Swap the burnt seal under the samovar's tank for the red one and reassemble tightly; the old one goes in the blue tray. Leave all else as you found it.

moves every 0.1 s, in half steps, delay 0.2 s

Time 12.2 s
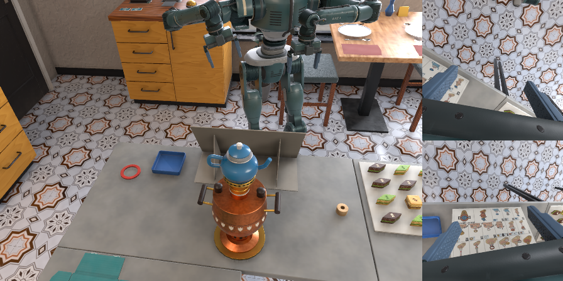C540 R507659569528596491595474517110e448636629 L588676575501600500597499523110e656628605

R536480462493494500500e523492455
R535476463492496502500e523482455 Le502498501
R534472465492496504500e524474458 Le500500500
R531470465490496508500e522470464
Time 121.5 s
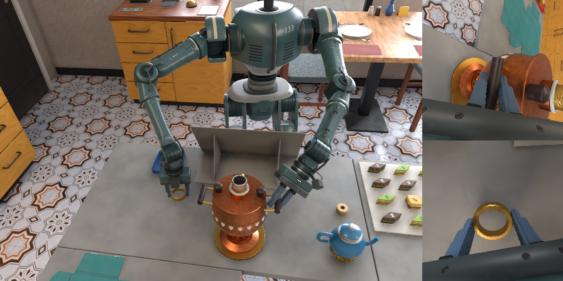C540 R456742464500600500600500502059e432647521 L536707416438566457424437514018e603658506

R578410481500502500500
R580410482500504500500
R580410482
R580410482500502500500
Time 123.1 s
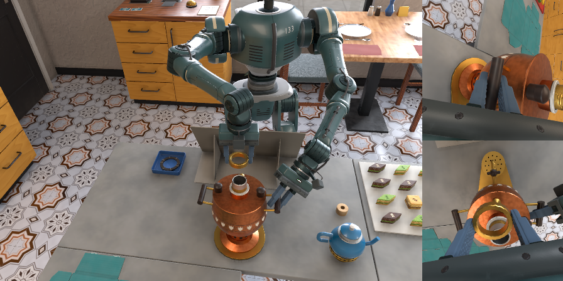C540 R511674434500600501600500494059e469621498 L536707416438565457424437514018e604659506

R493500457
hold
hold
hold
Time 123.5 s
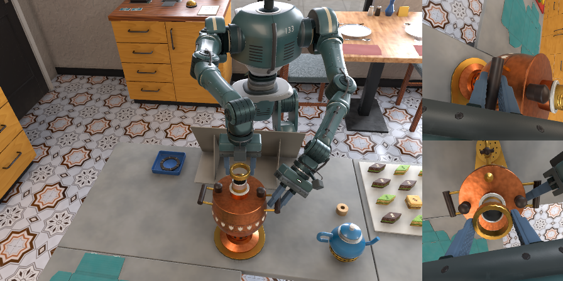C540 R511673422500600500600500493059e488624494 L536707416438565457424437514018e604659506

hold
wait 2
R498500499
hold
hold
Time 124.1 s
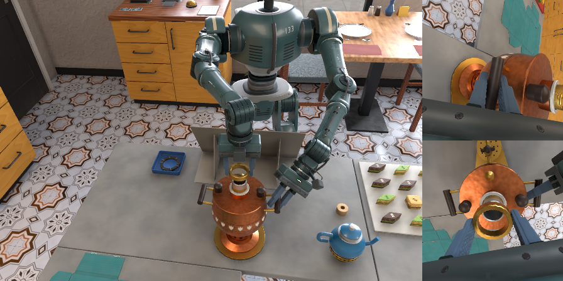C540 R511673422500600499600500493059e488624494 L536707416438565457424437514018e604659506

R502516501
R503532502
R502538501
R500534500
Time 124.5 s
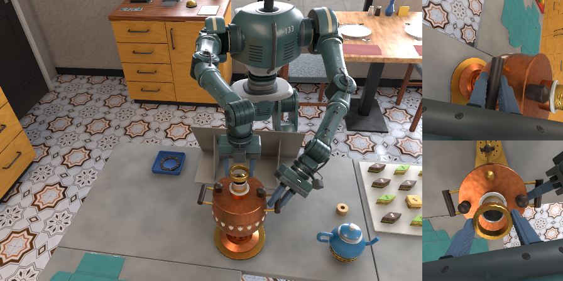C540 R511675422500600500600500493059e488625494 L536707416438565457424437514018e604659506

R500532500
R500530500
R500528500
R500522500
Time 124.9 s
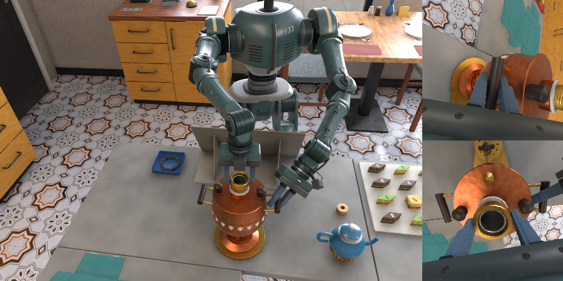C540 R511683422500600500600500493059e486628493 L536707416438565457424437514018e604659506

R500512500
hold
hold
R502502501500546500500
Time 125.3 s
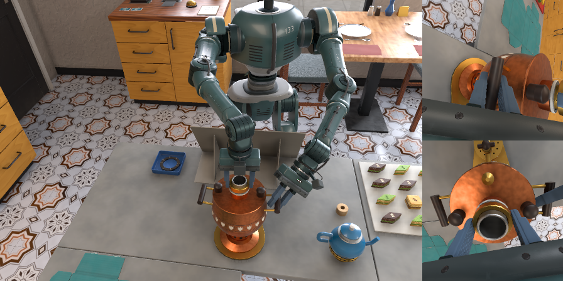C540 R511686422500600499600500493059e485630493 L536707416438565457424437514018e604659506

R502502501500594500500
R502502501500616500500
R502502501500618500500
R500502500499618502500
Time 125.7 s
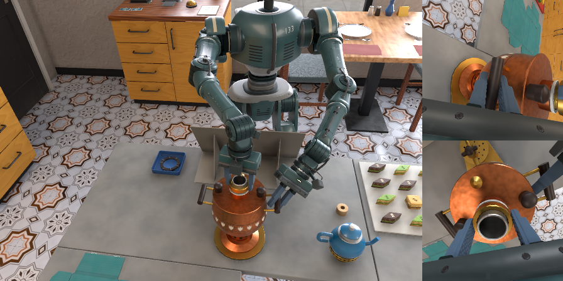C540 R511686422500600500588500453059e486630493 L536707416438565457424437514018e604659506

R500502500497616501500
R500502500497616501500e498494499
R500502500498618499500
R502502501497618501500
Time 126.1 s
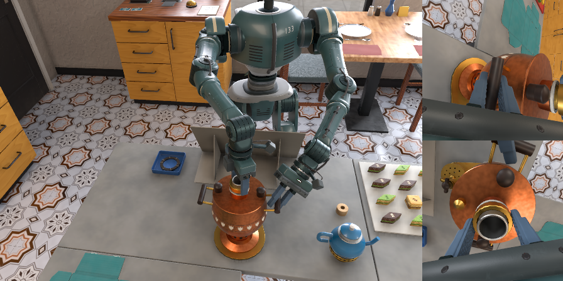C540 R511686422500600500524500403059e486630493 L536707416438565457424437514018e604659506

R502502501497616501500
R502502501497616501500
R502500501499616502500
R502500501499616502500
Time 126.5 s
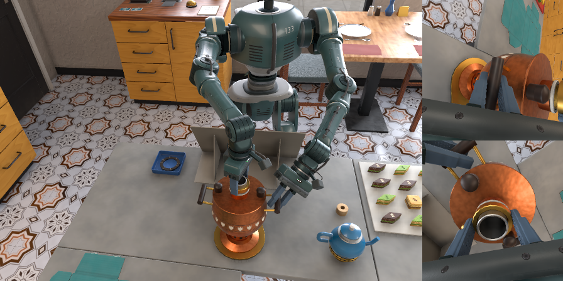C540 R511686422500600500443500418059e487630493 L536707416438565457424437514018e604659506

R501500503499618502500
R501500503499616502500e500488500
R501500503499616502500
R502500501499616502500
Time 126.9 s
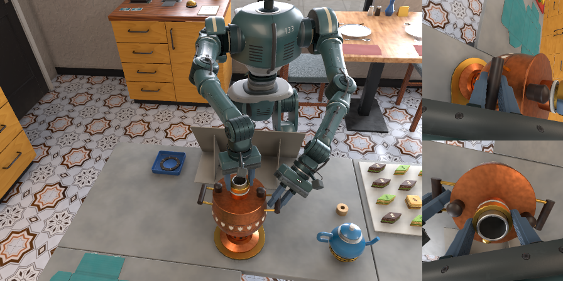C540 R511687422501600500401501487059e487629493 L536707416438565457424437514018e604659506

R502500501501618503500
R502500501501618503500
R502500501501618503500
R502500501500616500500
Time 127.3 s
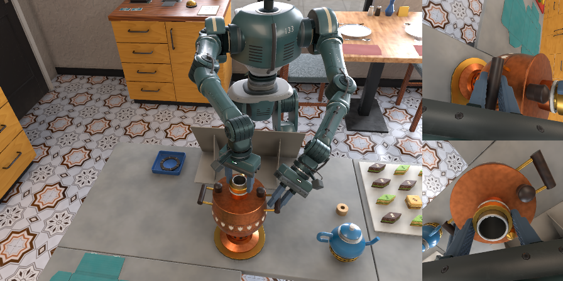C540 R511687422501600500424501565059e487628493 L536707416438565457424437514018e604659506

R502500501500616500500
R502500501500616500500
R502500501500618500500
R502500501500618500500
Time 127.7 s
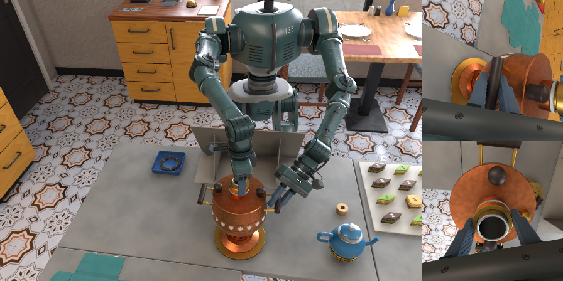C540 R511687422500600500497500600059e487627493 L536707416438565457424437514018e604659506

R502502501499608502511
R502502501499570502500
R500500500500528500500
hold
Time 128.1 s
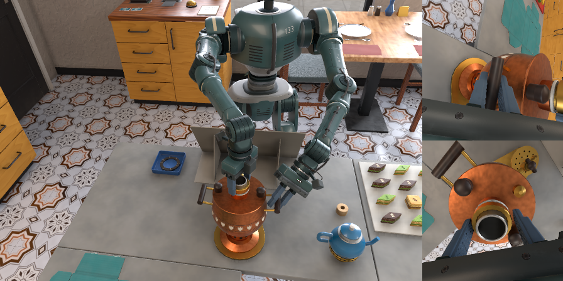C540 R511687422500600500569500572069e488627493 L536707416438565457424437514018e604659506

R498500499500492500500
R500500500500450500500
R500500500500406500500
R500502500501382498500
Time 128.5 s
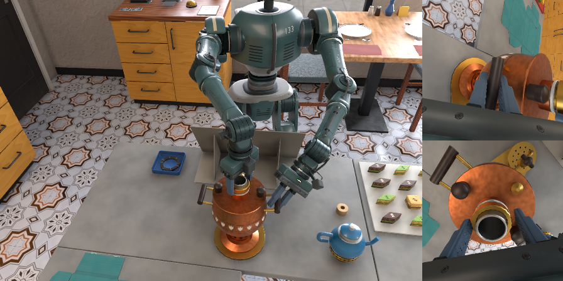C540 R511687422500600500569500572070e488627493 L536707416438565457424437514018e604659506

R498500499500376500500
R498500499500376500500
R500500500502378501500
R500500500502378501500
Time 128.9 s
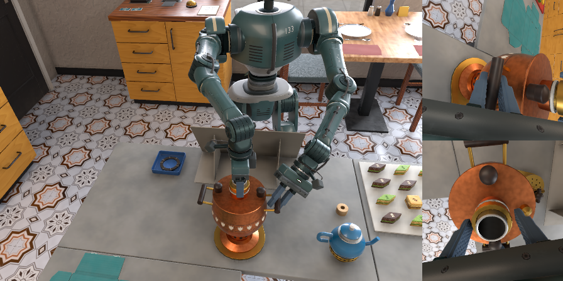C540 R511687422500600500493500600070e487628493 L536707416438565457424437514018e604659506

R501500498500378500500
R498500499501376498500
R500502500503376499500e504500501
R500502500502376501500
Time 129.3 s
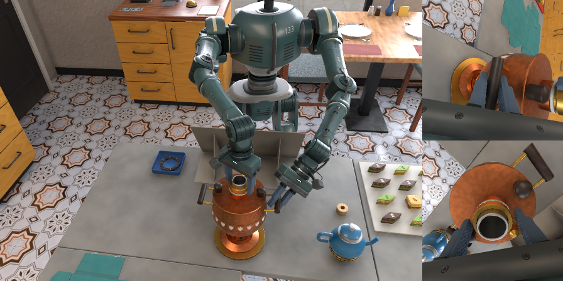C540 R511687422500600500419500558070e487628493 L536707416438565457424437514018e604659506

R500500500500376500500
R498500499501376498500
R500500500501378498500
R500500500502378501500
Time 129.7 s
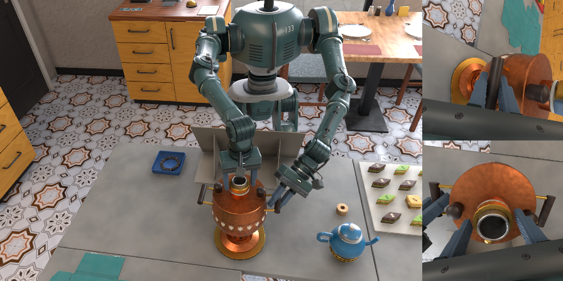C540 R511687422500600500404500473070e487629493 L536707416438565457424437514018e604658506

R500500500500378500500
R501500498500376500500
R500502500501376498500
R500500500503376499500
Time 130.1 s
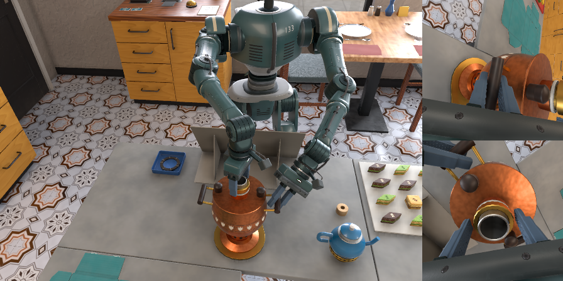C540 R511687422500600500460500409070e486629493 L536707416438565457424437514018e604658506

R498500499502378501500
R501500498500378500500
R500502500500386500460
R500502500502426501460
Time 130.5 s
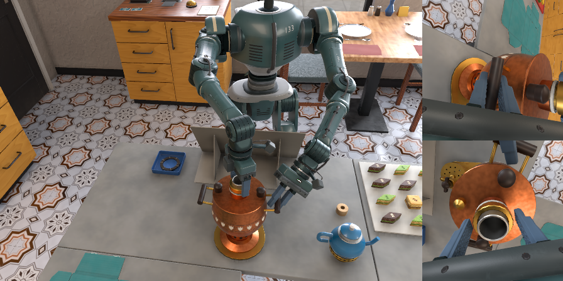C540 R511687422500600500546500411070e486630493 L536707416438565457424437514018e604658506

R500500500502470501460
R500500500500496500490
R500500500500500500490
R500500500500500500490
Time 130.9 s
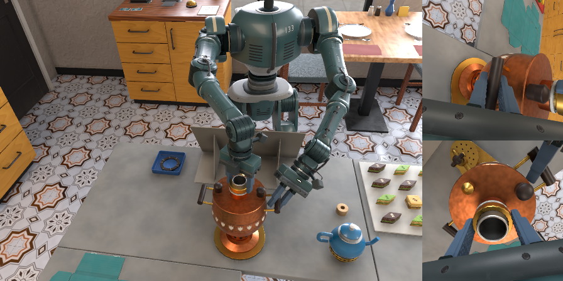C540 R511687422500600499579500439059e486630493 L536707416438565457424437514018e604658506

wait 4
R500500500500550500500
R500500500500598500500
R500500500500622500500
R500500500498624499500e503490499
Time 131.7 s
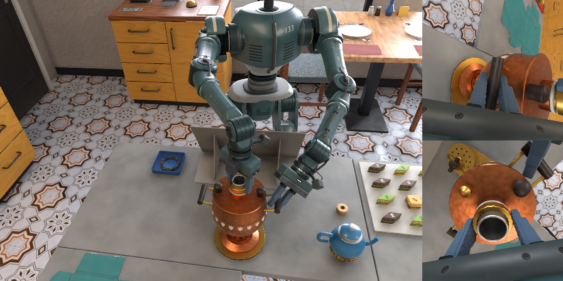C540 R511687422500600500563500423059e486630493 L536707416438565457424437514018e604658506

R500500500497624501500
R500500500497624501500
R500500500497624501500
R499500502497622501500
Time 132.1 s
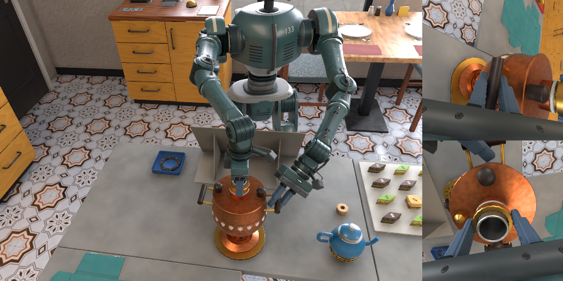C540 R511687422500600500480500402059e487629493 L536707416438565457424437514018e604659506

R499500502499622502500
R499500502498624503500
R501500503498624503500
R501500503499624502500
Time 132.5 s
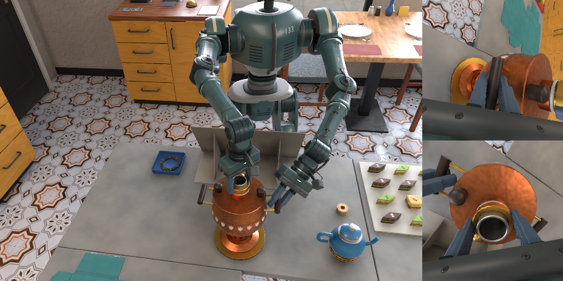C540 R511687422501600501412501453059e487629493 L536707416438565457424437514018e604659505

R501500503501622503500
R501500503501622503500
R501500503501624503500
R501500503501624503500
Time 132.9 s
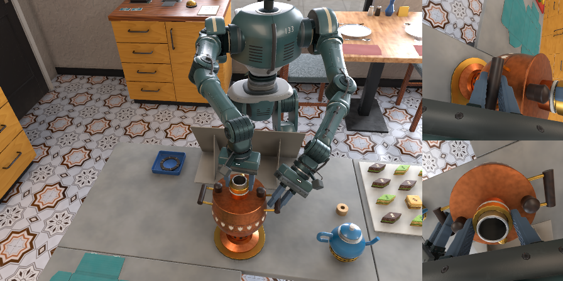C540 R511687422501600500408501539059e487629493 L536707416438565457424437514018e604659505

R501498503501624503500
R502498501501622503500
R502498501502624501500
R502498501500622500500
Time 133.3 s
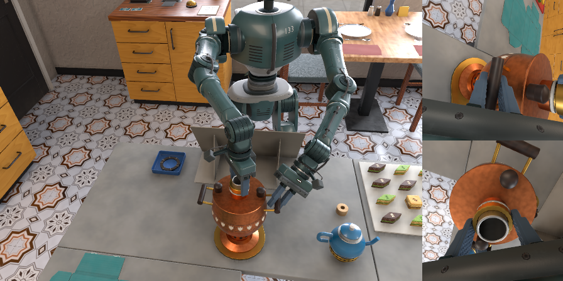C540 R511687422501600500472501596059e486628493 L536707416438565457424437514018e604659506

R502498501500622500500e504488501
R502498501500614500511
R502498501500576500500
hold
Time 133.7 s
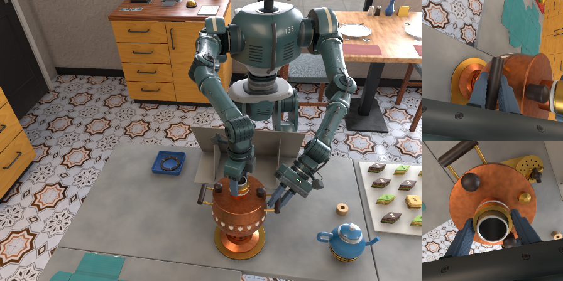C540 R511687422500600500555500583061e487627493 L536707416438565457424437514018e604659506

hold
R500502500500492500500
R500502500500450500500
R500502500500406500500
